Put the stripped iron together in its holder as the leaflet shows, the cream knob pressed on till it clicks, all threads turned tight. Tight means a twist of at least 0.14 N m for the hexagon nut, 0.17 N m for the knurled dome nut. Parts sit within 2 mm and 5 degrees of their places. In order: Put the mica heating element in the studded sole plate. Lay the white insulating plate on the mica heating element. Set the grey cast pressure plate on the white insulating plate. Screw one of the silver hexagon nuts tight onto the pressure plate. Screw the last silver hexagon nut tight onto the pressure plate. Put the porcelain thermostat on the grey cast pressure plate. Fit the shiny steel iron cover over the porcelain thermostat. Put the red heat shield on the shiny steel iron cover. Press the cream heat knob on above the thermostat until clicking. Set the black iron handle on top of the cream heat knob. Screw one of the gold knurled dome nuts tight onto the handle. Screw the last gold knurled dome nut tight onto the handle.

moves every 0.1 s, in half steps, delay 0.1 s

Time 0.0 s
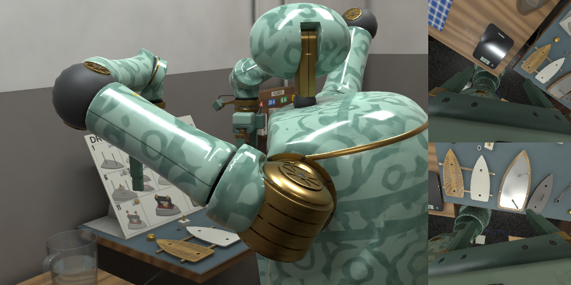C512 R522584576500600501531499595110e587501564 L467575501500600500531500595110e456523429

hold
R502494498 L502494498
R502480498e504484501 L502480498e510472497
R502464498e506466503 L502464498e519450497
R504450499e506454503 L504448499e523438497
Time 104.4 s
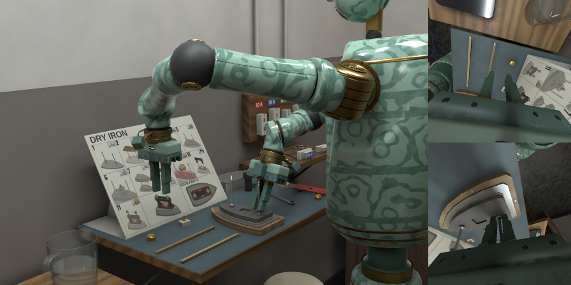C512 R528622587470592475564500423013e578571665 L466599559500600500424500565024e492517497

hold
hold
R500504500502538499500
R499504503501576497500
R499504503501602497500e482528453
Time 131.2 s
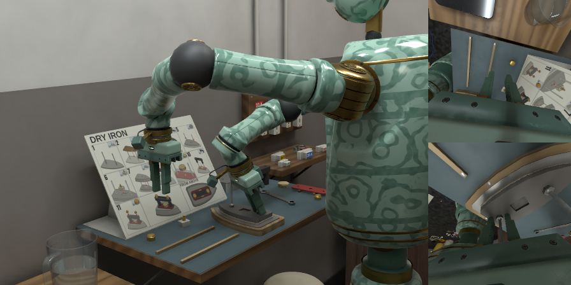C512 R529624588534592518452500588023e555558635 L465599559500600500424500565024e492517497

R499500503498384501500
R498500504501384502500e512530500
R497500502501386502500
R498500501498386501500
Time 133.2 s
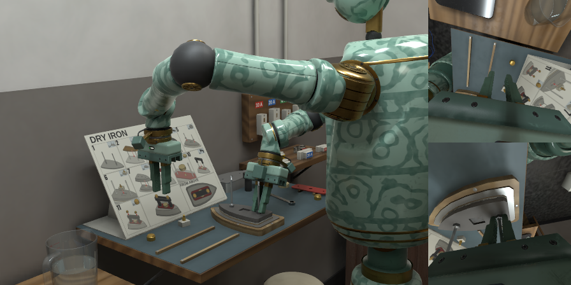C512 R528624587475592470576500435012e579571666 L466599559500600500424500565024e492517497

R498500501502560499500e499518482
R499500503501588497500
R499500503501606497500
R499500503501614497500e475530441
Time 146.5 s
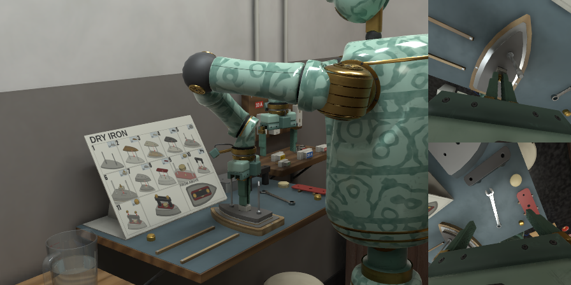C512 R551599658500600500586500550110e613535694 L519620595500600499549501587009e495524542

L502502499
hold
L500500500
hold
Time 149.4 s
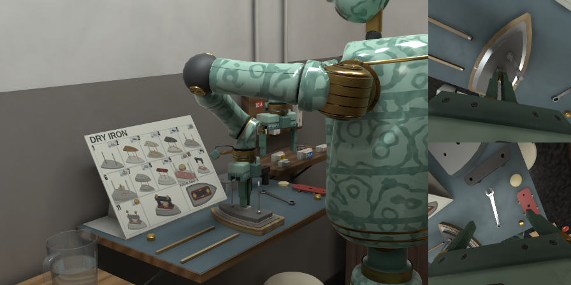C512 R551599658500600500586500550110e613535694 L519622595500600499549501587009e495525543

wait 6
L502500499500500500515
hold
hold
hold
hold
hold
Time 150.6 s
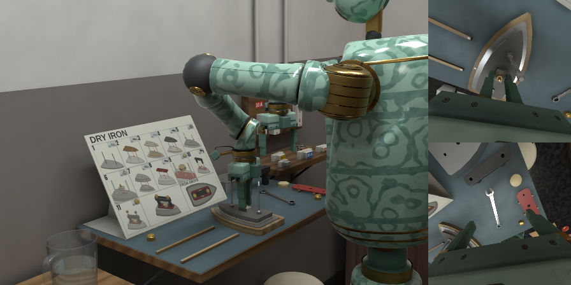C512 R551599658500600500586500550110e613535694 L519622595500600499549501587024e495525543

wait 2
R485506514500516500500 L499478498
R466516529500532500500 L498458497500496500500
R445526548500552500500 L485450490500476500500
R429532560500568500500 L471456482500452500503
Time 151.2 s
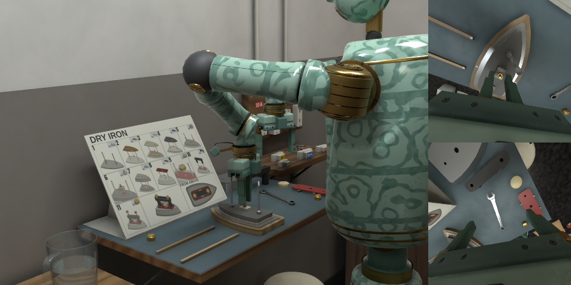C512 R548601661500600500591500541110e612535694 L519618595500600499548501588024e495522541

R419536568500576500500 L458468471500430500500
R416536570500578500500 L450482466500416500500
R417536572503578501500 L449486465500412500500
R418536571503576501500 L449486465501412502500
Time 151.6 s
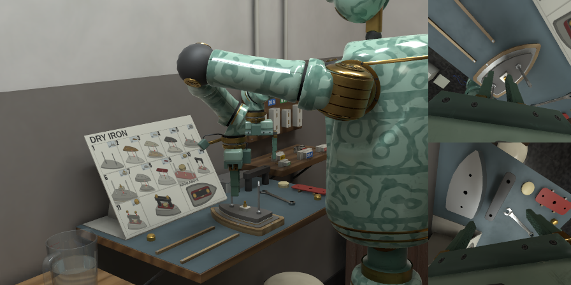C512 R532608675501600500600499490110e601538691 L511611590500600499504501600027e492519531

R425536567501572502500 L449486465499410503500
R434532557501564502500 L448486466498410501503
R457534537501542502500 L448486466500410500500
R480532517501520502500 L449486465500410500500
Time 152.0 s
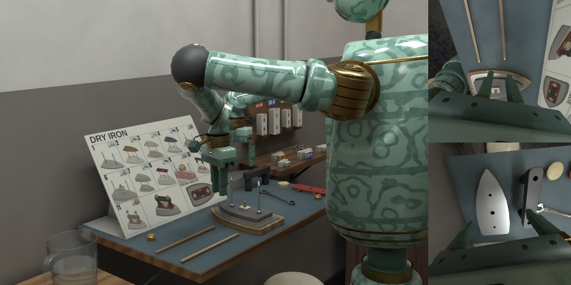C512 R517615689501600500582499442110e586543683 L500608583500600499443501582030e490519520

R496522505 L448486463498410501500
L449484465498412501503
L449484465499412503500
R500500500 L449486465501410502500
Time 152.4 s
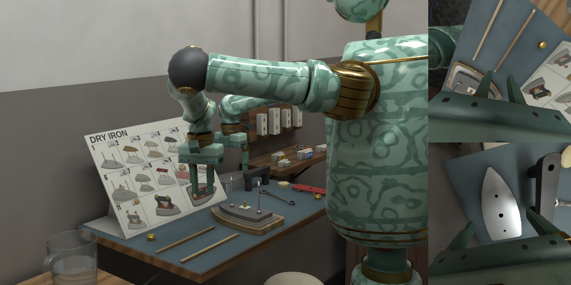C512 R514620691500600500576500435110e583546680 L489605575501600500405501530033e489520510

L448486466500410500500
L448486466498410501500e504498467
L449486465498412501500e505498472
L450486466498412501503e505496476
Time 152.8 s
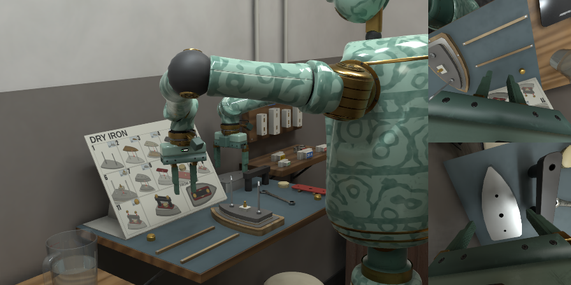C512 R514620691500600500576500436110e583546680 L478602568501600500406501466033e490521501

L453486467498418501500e504498479
L458488471498428501500e503502482
L468492477498444501500
L478492485501462502500
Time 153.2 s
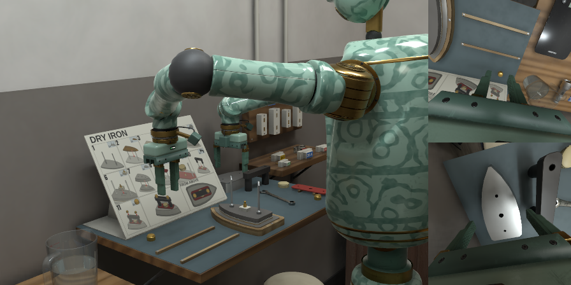C512 R514620691500600500576500436110e583546680 L469600561501600500441500419036e491521497

L489496493501480502500
L498498497
hold
hold
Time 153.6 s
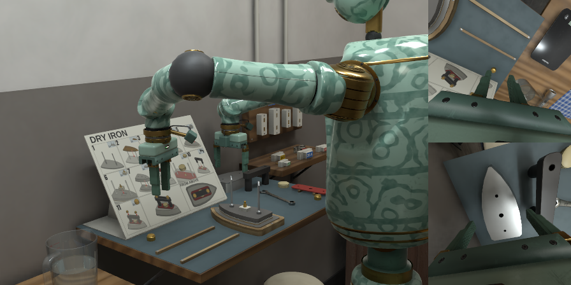C512 R514620691500600500576500436110e583546681 L465599559500600500457500410036e491522495

R506506499
R511514498501502502500
R510524501
R503528501
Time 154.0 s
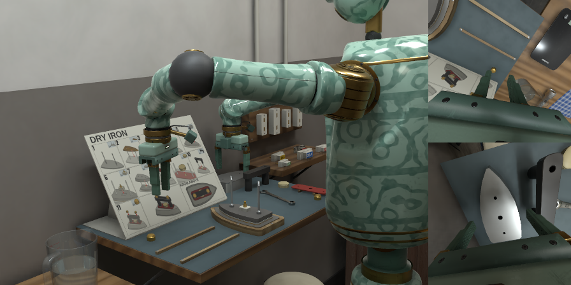C512 R515622691500600500576501435110e584546681 L465599559500600500457500410036e491522495

R500526500
R501524497
R502516499
R500510500
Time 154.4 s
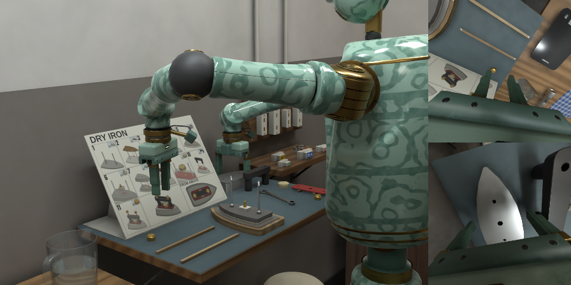C512 R515628691500600500576500435110e583550680 L465599559500600500456500410036e491522495

R500504500
hold
hold
R503500501500500500492
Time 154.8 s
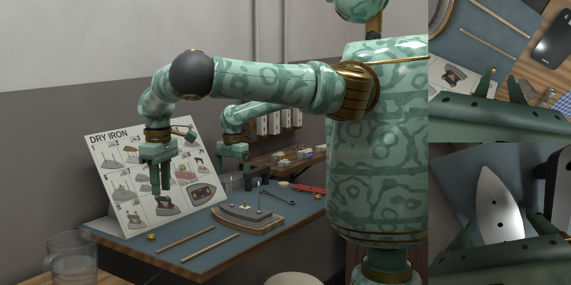C512 R515629691500600500576501435110e583550680 L465599559500600500456500410036e491522495

hold
R500498500500500500492
R500498500
R500498500500500500492
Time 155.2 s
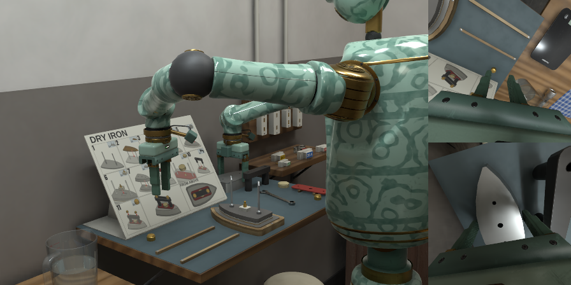C512 R515629691500600500576500435094e583550680 L465599559500600500456500410036e491522495

hold
hold
hold
R502478499500500500492
R502452499
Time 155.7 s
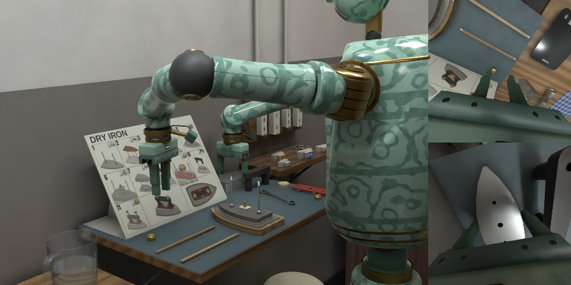C512 R515629691500600500576500435092e583550680 L465599559500600500456500410036e491522495

R501426495
R505414485500496500500
R513418462500480500500
R522430439499460498500e524454518
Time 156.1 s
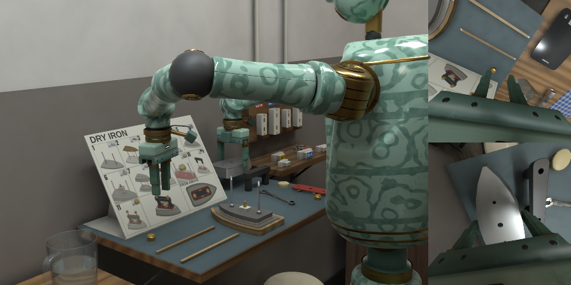C512 R516614689499600501578501437092e586543683 L465599559500600500456500410036e491522495

R530446416499448498500
R535456401500442500500
R538462395500438500500
R538464395499438498500
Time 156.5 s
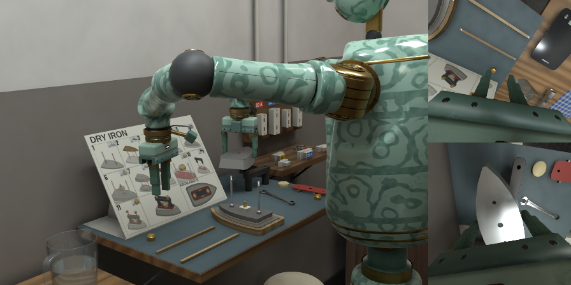C512 R522603671499600501595502470092e591536687 L465599559500600500456500410036e491521495

R535464394499438498500
R533466393499436498500
R526470390499436498500
R520478387497436499500
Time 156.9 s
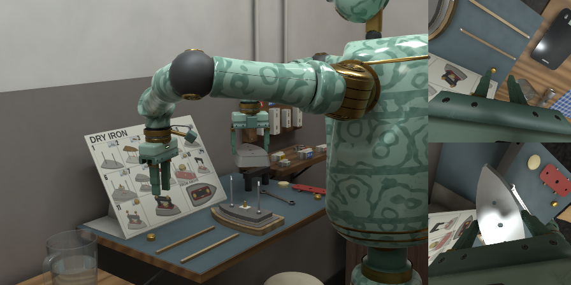C512 R528596650499600501599501514092e591532687 L465599559500600500456500410036e491521495

R509484384498436501500
R503490385498438501500
R498496393500442500500
R495498404500450500500
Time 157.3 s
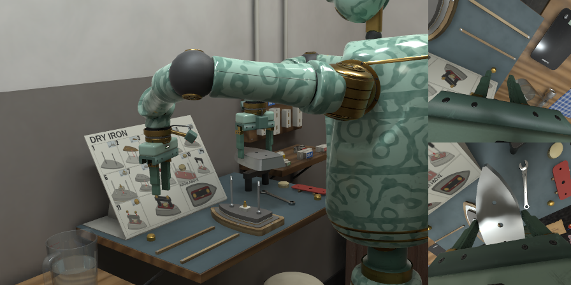C512 R530594626499600500583501556092e581531680 L465599559500600500456500410036e491521495

R494498427498462501500e456514461
R497498451498474501500
R499500475498486501500
hold
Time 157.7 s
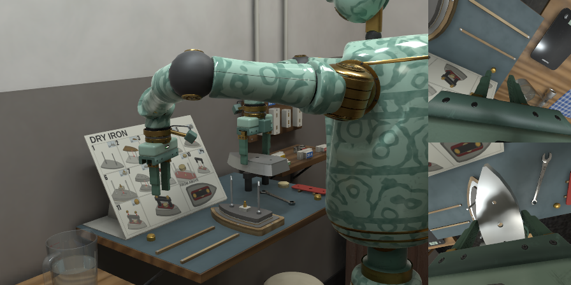C512 R528594613499600500566501575092e571533672 L465599559500600500456500410036e491521495

hold
hold
hold
R489498481499500498500
R476498459501500497500
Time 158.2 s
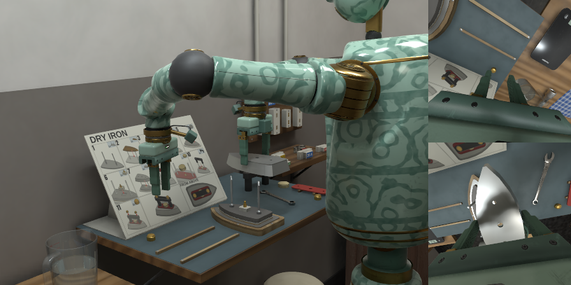C512 R528594612499600500565501576092e571533671 L465599559500600500456500410036e491521495

R459500438
R454504429500500500500
R465518444
R481532467
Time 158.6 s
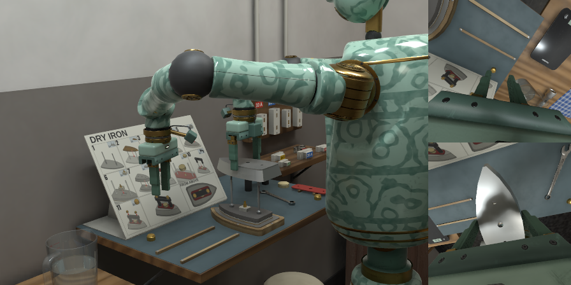C512 R520595599500600500565500576092e562532660 L465599559500600500456500410036e491521495

R493540488
R498538497499500498500e500536496
R500522500
R502506499500500500500
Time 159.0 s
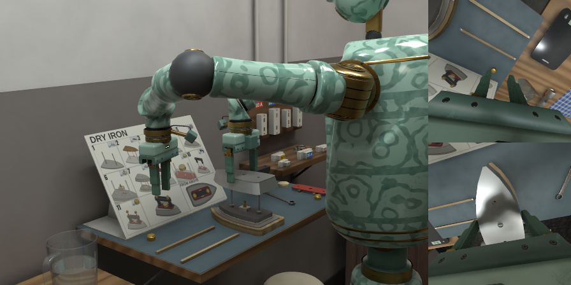C512 R518603597501600499565500576092e559538656 L465599559500600500456500410036e491521495

hold
hold
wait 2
R501502502
R501506502
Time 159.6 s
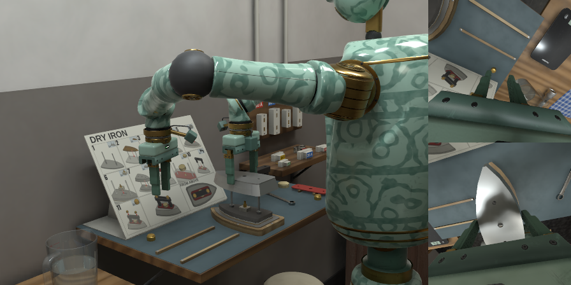C512 R518603597501600499565500576092e559540656 L465599559500600500456500410036e491521495

R503510501
R502508499
R502504499
hold
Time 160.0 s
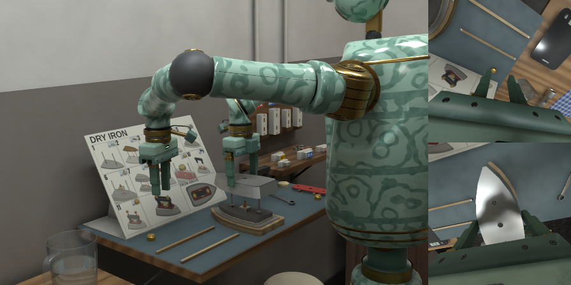C512 R518605597501600499565500576092e559541656 L465599559500600500456500410036e491521495

hold
hold
R500520500
R500540500
R502556499
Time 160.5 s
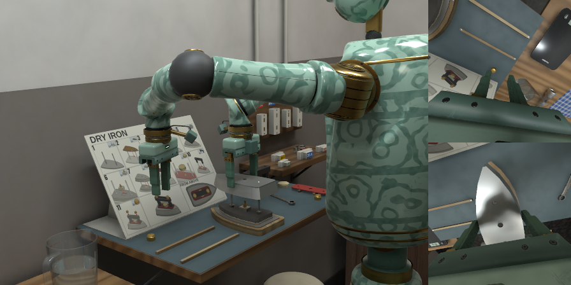C512 R518606597501600500565500576092e560542656 L465599559500600500456500410036e491521495

R502558499
R502554499
R500542500
R500522500
